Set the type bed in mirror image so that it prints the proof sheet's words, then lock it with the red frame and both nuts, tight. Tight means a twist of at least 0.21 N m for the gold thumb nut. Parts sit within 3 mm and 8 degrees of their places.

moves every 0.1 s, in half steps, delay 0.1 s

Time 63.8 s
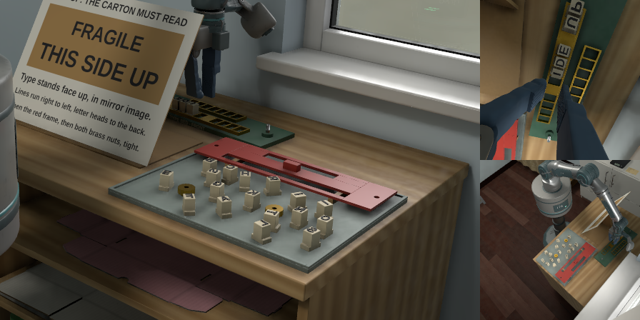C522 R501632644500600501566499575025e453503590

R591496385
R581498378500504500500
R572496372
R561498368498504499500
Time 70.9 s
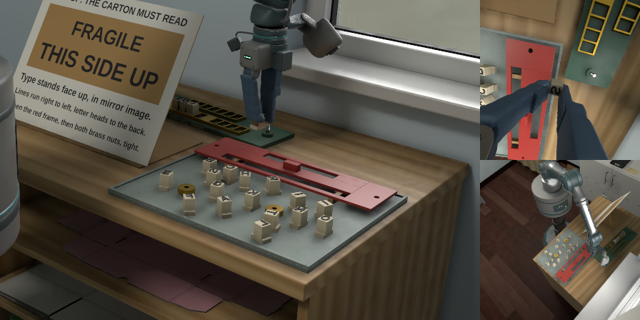C522 R519630620500600500567500574019e464499577

R424498617
R415498607503498499500
R407500596
R416506576502498501500
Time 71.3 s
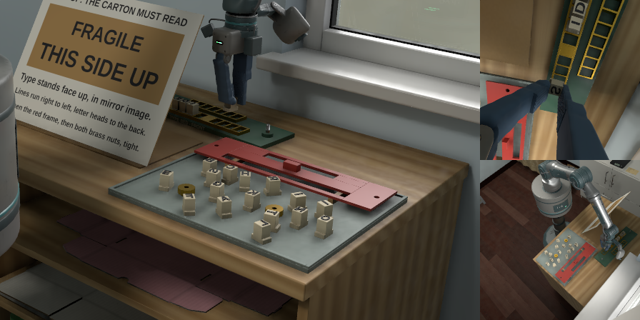C522 R502630642500600500566500575019e453502589

R434512554
R461522529
R484528511
R496528498
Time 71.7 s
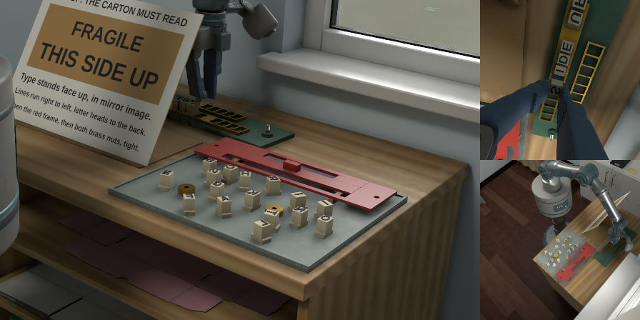C522 R493634650500600500566500575019e449505595

R502522496
R499510497
R499502497
hold
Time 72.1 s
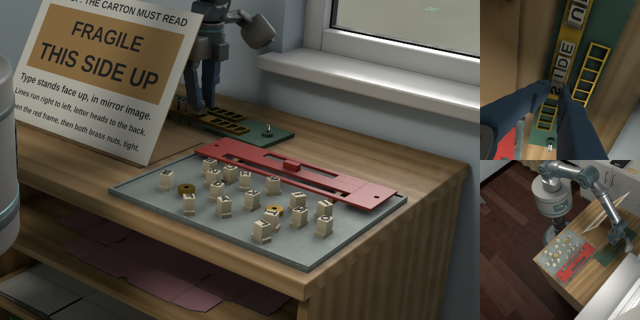C522 R493638650500600500566500575019e450508595

hold
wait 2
R501496494
hold
hold
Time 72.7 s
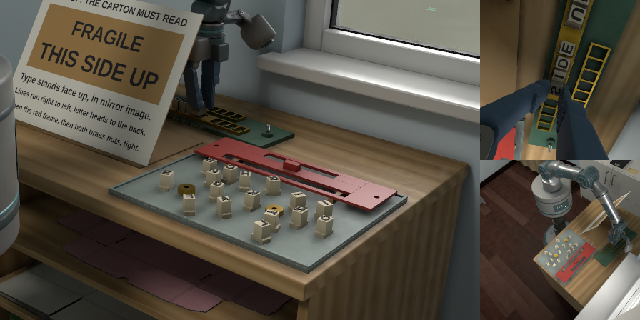C522 R493638650500600500566500575019e450507595

hold
R499498497
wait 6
R501498498500498500500
R503502499
R501504498
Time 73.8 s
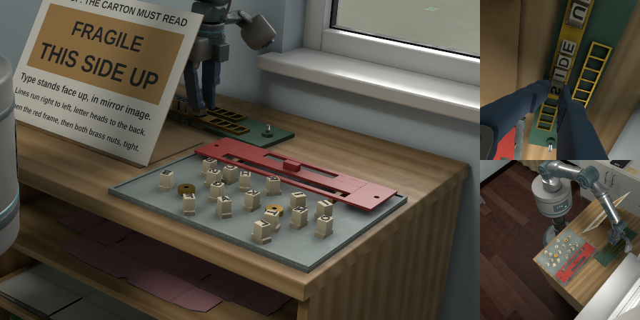C522 R494639650500600500565500576019e450508595

R499506497
R499508497
R499510497
hold
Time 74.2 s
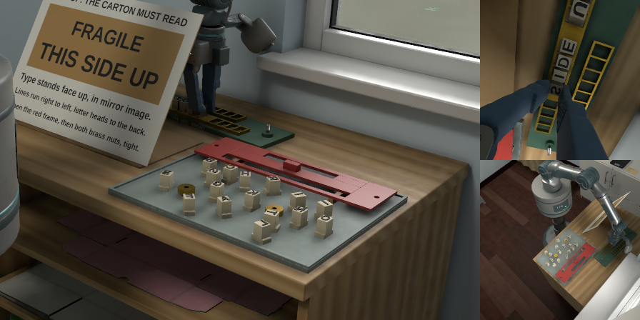C522 R494641650500600500565500576019e450510596

hold
hold
R499498497501500498510
R499498497501500498507
hold
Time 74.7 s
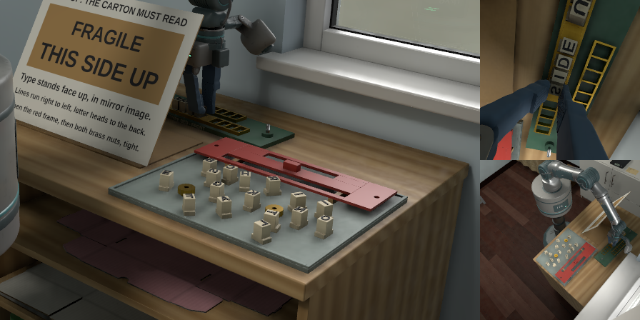C522 R494641650501600501565499576025e450510596

hold
hold
hold
R501484498
R501464498
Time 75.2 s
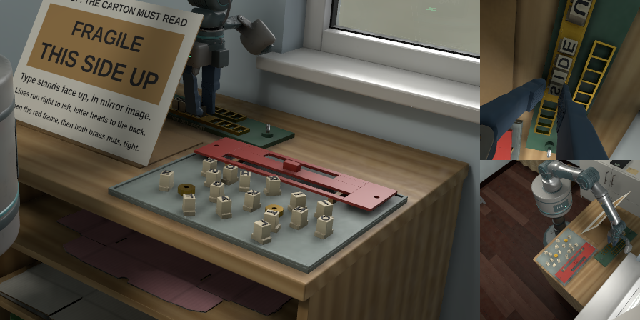C522 R494641650501600500565499576026e450509596

R510452493500496500500
R521458479500488500500
R544472456499476502500
R567484434499462502500
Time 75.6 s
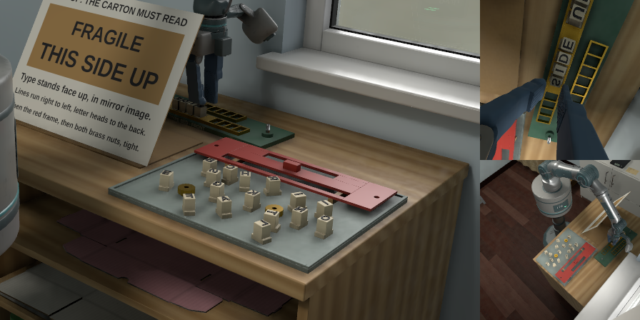C522 R497634648501600501561499579026e451504592

R585492413500452500500
R588496401500446500500
R580496394500444500500
R572498388500440500500
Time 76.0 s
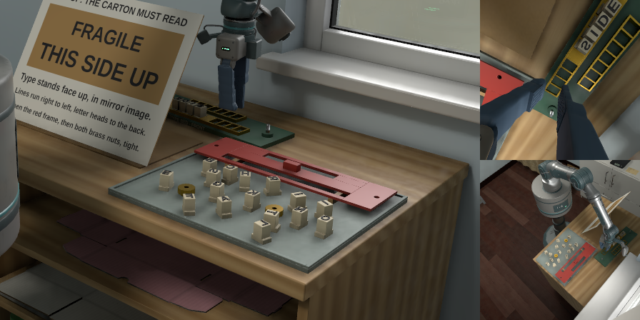C522 R515633628500600501527499596026e461503582

R562498381500438500500
R548498373498436499500
R532498370498436499500
R513496368498434499500
